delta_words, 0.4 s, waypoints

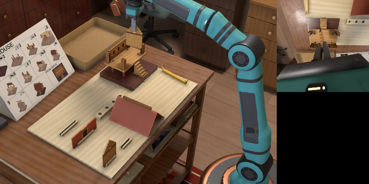R 5 978 1617, -1 100 -1, -35 -1 -94, 5. Base. Camera 2116, 1 64 76, 100 -2 0

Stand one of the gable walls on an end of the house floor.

R right 5 down 10 away 84 tipaway 1 cw 13 close 5 B500500500
